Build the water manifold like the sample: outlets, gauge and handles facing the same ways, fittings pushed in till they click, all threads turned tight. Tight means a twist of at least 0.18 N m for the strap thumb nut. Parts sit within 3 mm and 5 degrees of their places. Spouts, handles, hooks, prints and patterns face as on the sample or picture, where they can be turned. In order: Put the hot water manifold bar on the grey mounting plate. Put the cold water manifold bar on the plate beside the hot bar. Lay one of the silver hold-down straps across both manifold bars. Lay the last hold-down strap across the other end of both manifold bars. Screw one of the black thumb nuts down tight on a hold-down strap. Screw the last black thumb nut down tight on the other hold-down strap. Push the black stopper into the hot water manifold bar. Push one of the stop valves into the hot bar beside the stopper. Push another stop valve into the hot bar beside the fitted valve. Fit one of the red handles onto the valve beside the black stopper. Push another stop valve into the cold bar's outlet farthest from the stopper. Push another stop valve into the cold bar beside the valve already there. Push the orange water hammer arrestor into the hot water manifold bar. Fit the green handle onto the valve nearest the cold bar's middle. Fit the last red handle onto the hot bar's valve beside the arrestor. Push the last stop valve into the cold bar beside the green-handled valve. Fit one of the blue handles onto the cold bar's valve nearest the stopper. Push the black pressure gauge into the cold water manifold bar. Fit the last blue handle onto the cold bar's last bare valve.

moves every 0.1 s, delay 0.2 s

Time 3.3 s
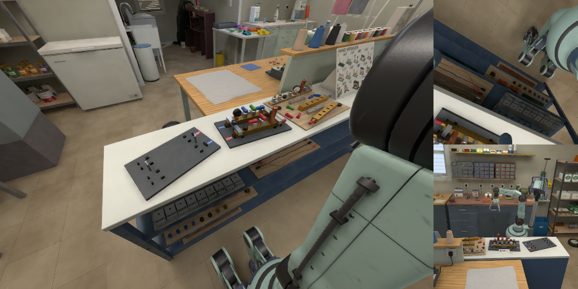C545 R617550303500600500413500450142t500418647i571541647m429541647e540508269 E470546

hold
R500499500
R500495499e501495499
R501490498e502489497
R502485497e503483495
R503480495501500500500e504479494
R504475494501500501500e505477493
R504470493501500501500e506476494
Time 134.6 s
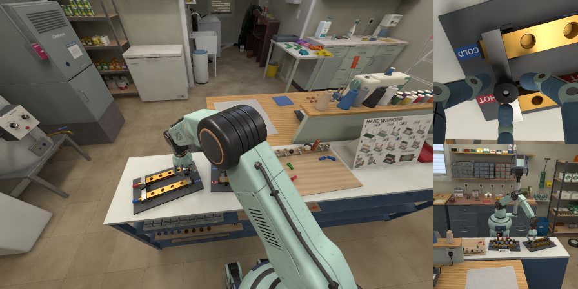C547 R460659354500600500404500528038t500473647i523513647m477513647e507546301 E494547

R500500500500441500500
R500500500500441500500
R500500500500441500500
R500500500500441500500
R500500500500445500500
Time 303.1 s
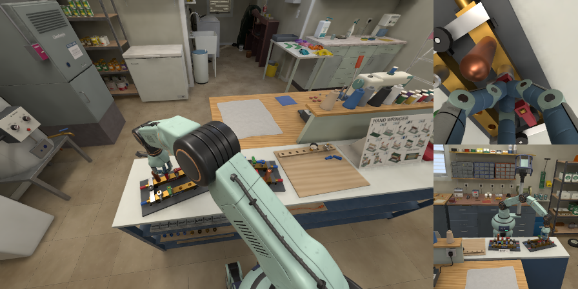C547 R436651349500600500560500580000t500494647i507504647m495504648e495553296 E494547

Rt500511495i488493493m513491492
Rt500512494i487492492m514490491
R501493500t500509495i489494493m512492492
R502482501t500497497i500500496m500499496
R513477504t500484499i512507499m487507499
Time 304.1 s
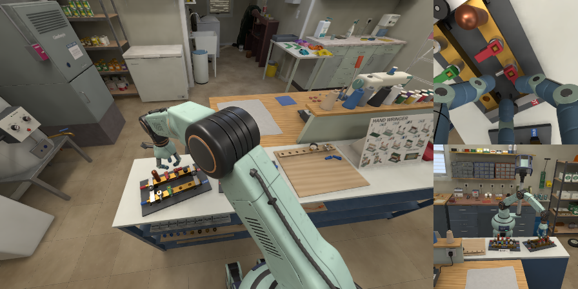C547 R448640353500600501560500580030t500476647i519512646m481511647e504543296 E494547

R562504518
R562504518
R561504518
R562504519
R560504517
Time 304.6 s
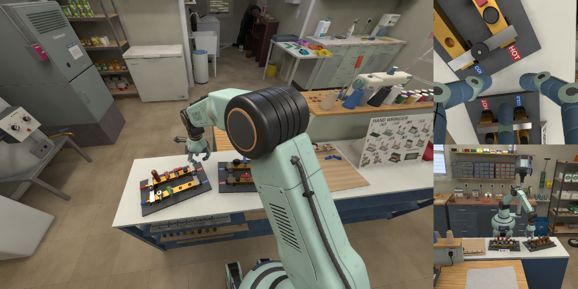C547 R481642362499600500560500580036t500474647i522513647m478513647e520535298 E494547

R557505516
R549504515
R540503512
R527501508
R512500503
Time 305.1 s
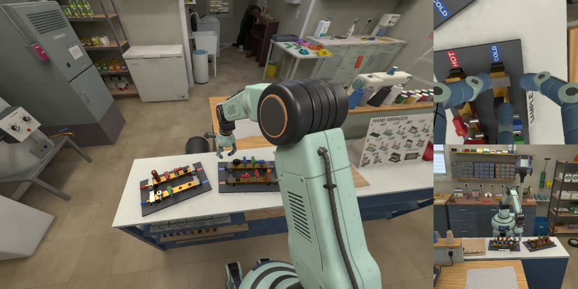C547 R512644371499600500560500580036t500474647i522513647m478513647e534534302 E494547

hold
hold
hold
hold
B500497500
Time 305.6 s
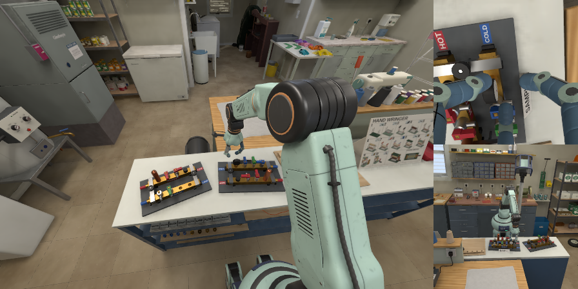C547 R520644373500600500560500580036t500474647i522513647m478513647e537534303 E494547

B500492500
B500487500
B499482500
B499478500
R501500500 B500475500
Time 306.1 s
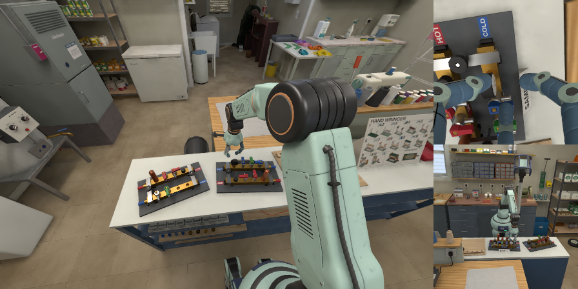C547 R520644373500600500560500580036t500474647i522513647m478513647e536534303 E494547

B500473500
B499470500
B499467501
B499464501
B499463500
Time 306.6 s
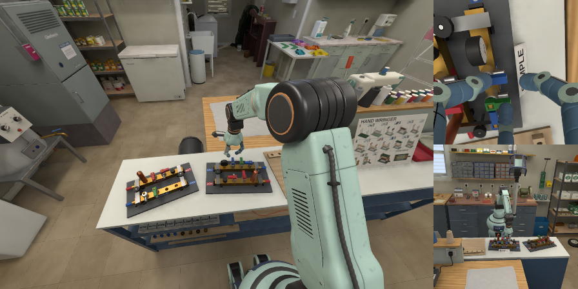C547 R520644373500600500560500580036t500474647i522513647m478513647e536534303 E494547

B499462500
B500463500
B500463500
B499463500
B499465500
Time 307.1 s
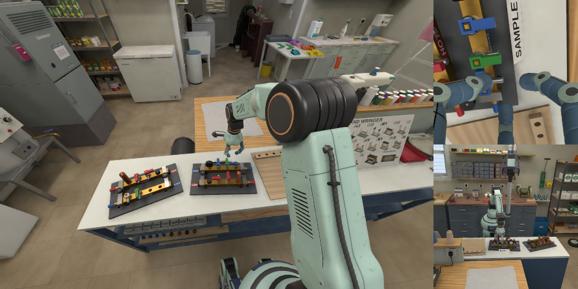C547 R520644374500600500560500580036t500474647i522513647m478513647e535534303 E494547

B499467500
B499469501
B499471501
B500475500
B500479500
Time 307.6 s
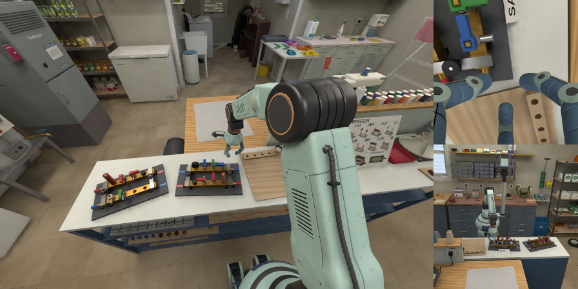C547 R520644373500600500560500580036t500474647i522513647m478513647e536534303 E494547

B500482500
B500486500
B500491500
B499495500
hold
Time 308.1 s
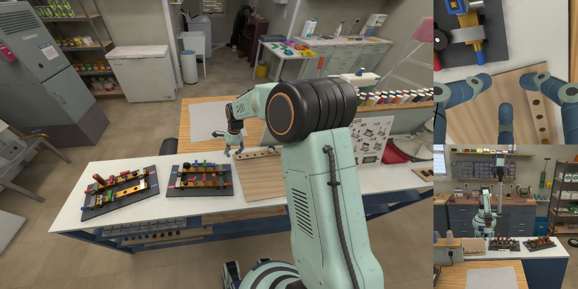C547 R519644373500600500560500580036t500474647i522513647m478513647e536534303 E494547

hold
hold
hold
hold
hold
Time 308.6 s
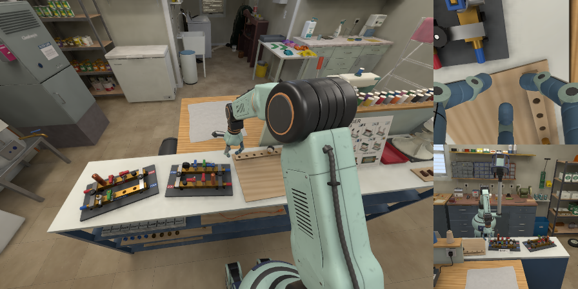C547 R520644373500600500560500580036t500474647i522513647m478513647e537534303 E494547

R514501504
R530502509
R543503512
R551503515
R556504516
R560504517
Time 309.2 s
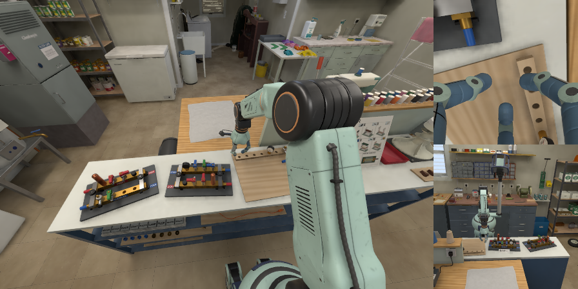C547 R531645377500600500560500580036t500474647i522513647m478513647e542535305 E494547

R562504518
R561504518500501499500
R560505517
R561505517
R561504517
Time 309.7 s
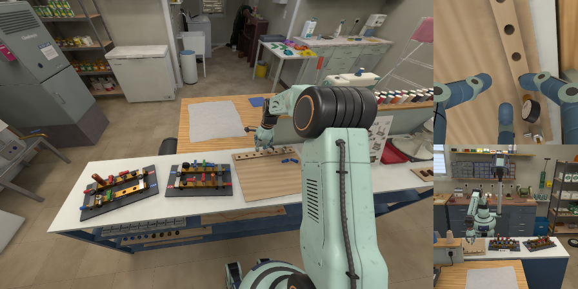C547 R560647385499600500560500580036t500474647i522513647m478513647e556541311 E494547

R558504517
R554504516
R547505514
R532511509
R518517505
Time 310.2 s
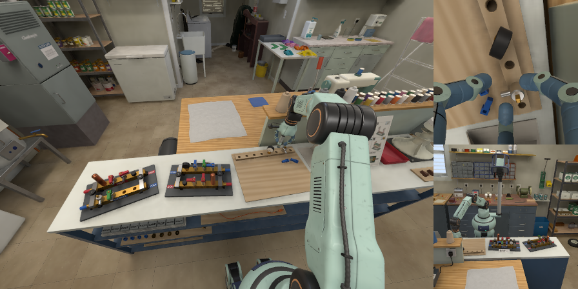C547 R595649395500600500561501579036t500474647i522513647m478513647e572555318 E494547

R507512502
R502504501
hold
hold
R499507500500501500500
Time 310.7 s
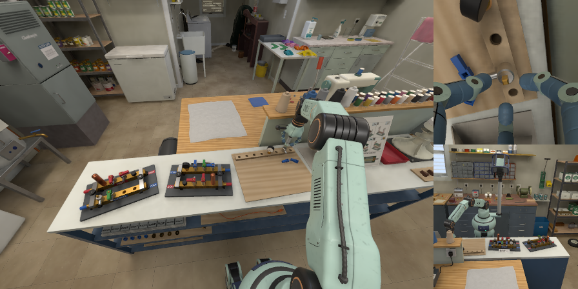C547 R605654397500600500561500579036t500474647i522513647m478513647e577563320 E494547

R499515500
R499520500
R500520500
R500517499
R500511500
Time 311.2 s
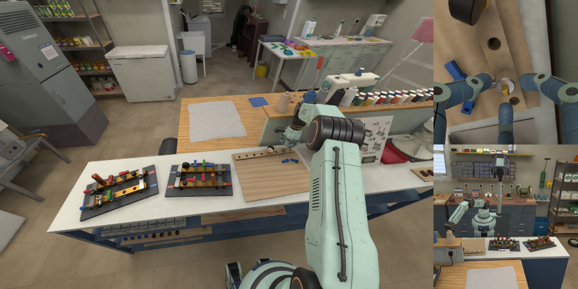C547 R605660397500600500562500579036t500474647i522513647m478513647e577566321 E494547

hold
hold
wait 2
Rt500512500i490494500m510494500
Rt500509497i490494496m511494495
Rt500504500i497498500m504498500
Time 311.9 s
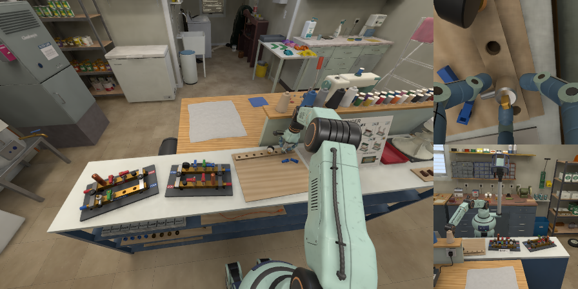C547 R605665397500600500562500579036t500474647i522513647m478513647e578568322 E494547

Rt500503499i497498499m504498498
Rt500516493i481490490m519489490
Rt500528484i467482476m533481475
Rt500532478i462479466m538477465
Ri463479467m537477466
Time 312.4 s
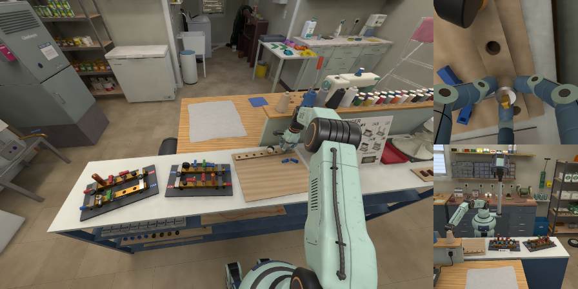C547 R605665397500600500561500579020t500482646i516509646m485509646e578568322 E494547

R500493500t500531479
R500482500t500530480i464479468
R497470499
R492460497
R479459493
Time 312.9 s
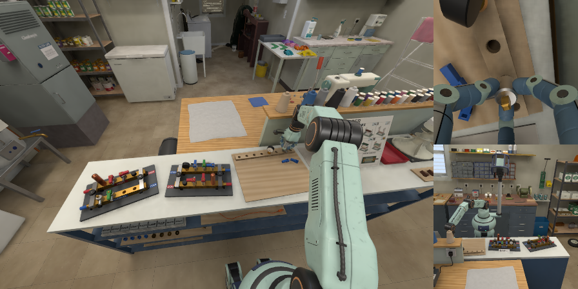C547 R605663397500600500561500579017t500484645i514509645m485509646e578567321 E494547

R462466487
R449479483499498500500
R443490481
R441496480500498500500
R440498479500498500500
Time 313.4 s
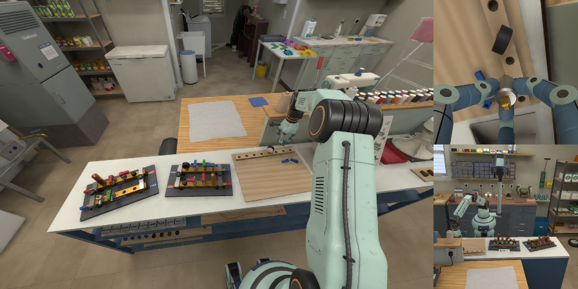C547 R592645393500600500561500579017t500484645i514509645m485509646e568549315 E494547

R441498479499498500500
R441498480499497501500
R442498480500497501500
R441498480500498501500
R441498479499498500500
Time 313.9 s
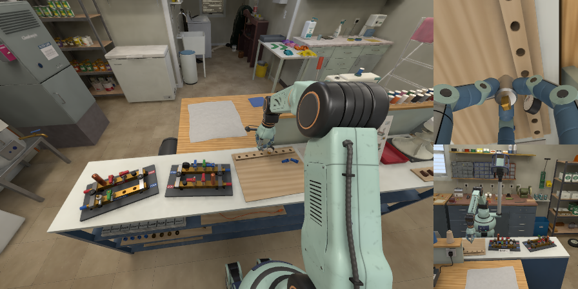C547 R557643381501600500557500582017t500484645i514509645m485509646e553536307 E494547

R441498480499498500500
R443499481500498501500
R446499481500498501500
R453499484
R463499487500499501500
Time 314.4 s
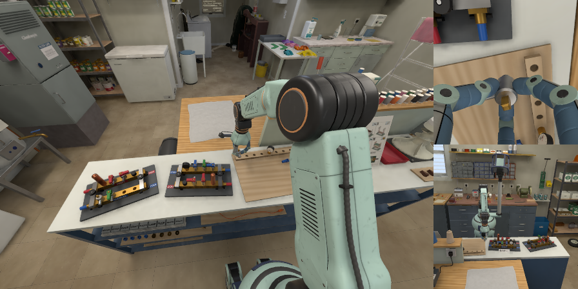C547 R525642371501600500554499584017t500484645i514509645m485509646e540531300 E494547

R475499491
R489499496
hold
hold
hold
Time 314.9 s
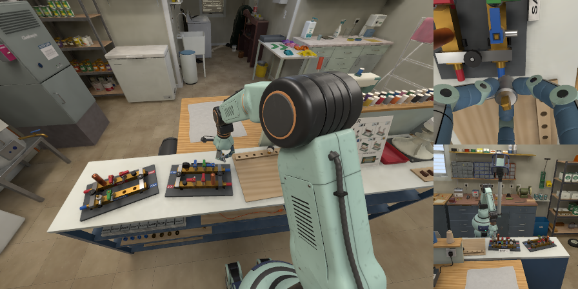C547 R508642364500600500552499585017t500484645i514509645m485509646e533530297 E494547

hold
B500502500
B500508500
R499500500 B500515500
Rm536476466 B501522500
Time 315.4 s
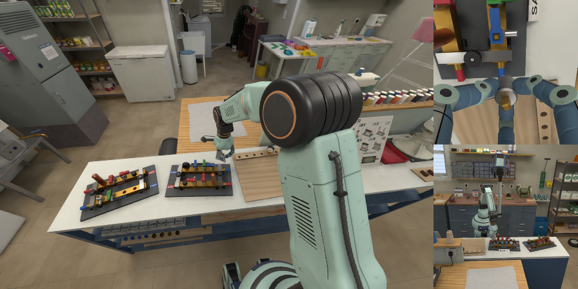C547 R508642365500600500552500585017t500484645i514509645m485509646e532530297 E494547

B501528499
B501531499
B500531500
B500529500
B500525500
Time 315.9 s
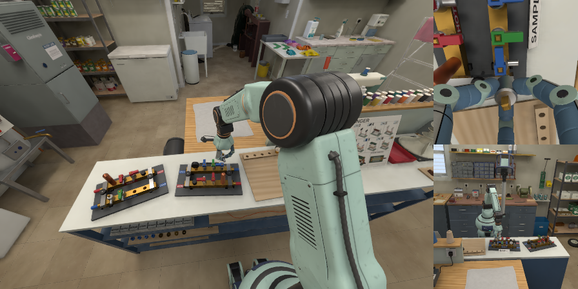C547 R508642365500600500552500585017t500484645i514509645m485509646e534530298 E494547

B501520499
B501512500
hold
hold
hold
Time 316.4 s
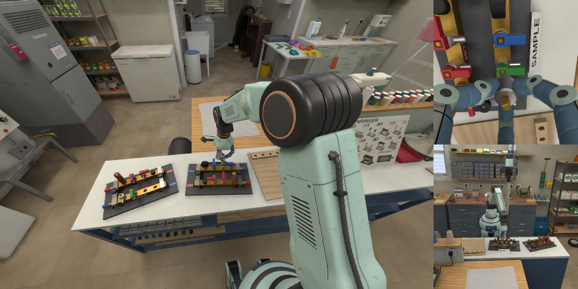C547 R508642365500600500552500585017t500484645i514509645m485509646e534530297 E494547

hold
hold
hold
hold
R487499495
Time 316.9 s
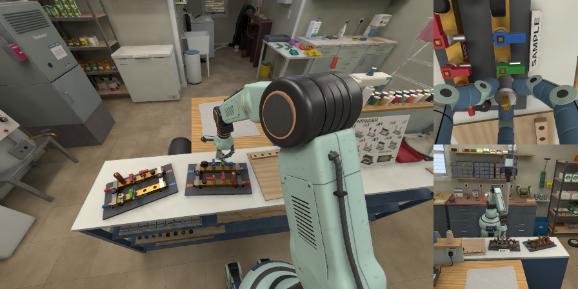C547 R508642365500600500552500585017t500484645i514509645m485509646e533530298 E494547

R472499490500499500500
R461499486
R454499484500499500500
R448498481500498500500
R445498480500498500500
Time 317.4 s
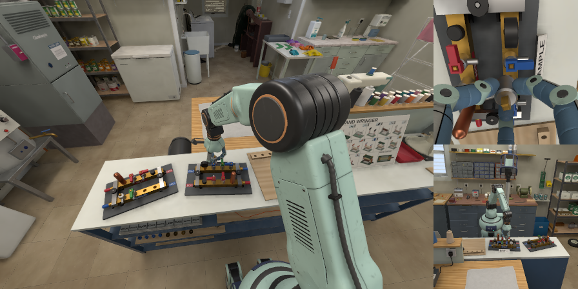C547 R495641360500600500552499586017t500484645i514509645m485509646e528530296 E494547

R444498480500498501500
R444499480500497501500
R443499479
R443498479499498500500
R443498480499497501500
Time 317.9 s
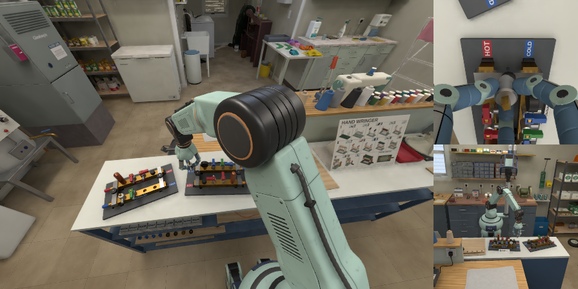C547 R464641349501600501548499588017t500484645i514509645m485509646e515533293 E494547

R444498480500497501500
R445498480m536475465
R444500480500498501500
R445504480500497501500
R448510482
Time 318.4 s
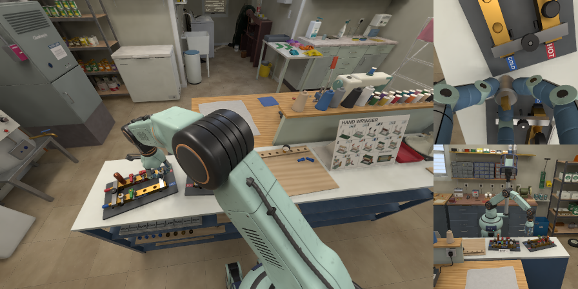C547 R433640338500600500544500590017t500484645i514509645m485509646e498542290 E494547

R460521486
R475531491500499500500
R488531496
R496526499
R499514500
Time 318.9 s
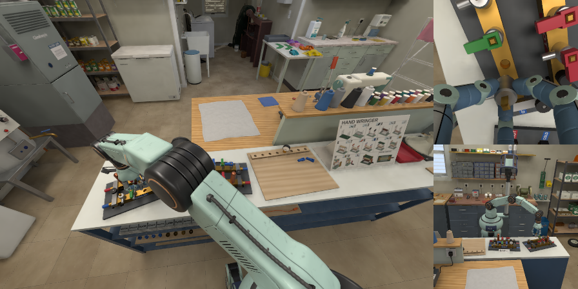C547 R412650331501600500541500591017t500484645i514509645m485509646e483559288 E494547

R500505500
hold
hold
hold
hold
R501499500
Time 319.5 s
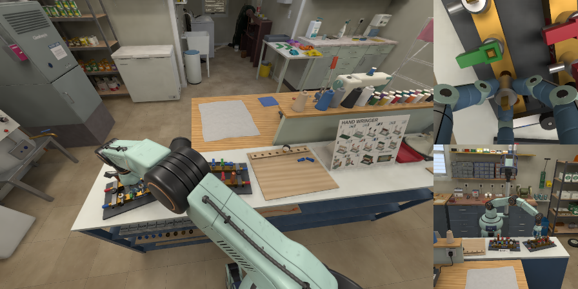C547 R411655331500600500541500591017t500484645i514509645m485509646e481564288 E494547

hold
R501499500
hold
hold
R499503500500501500500
R498507500
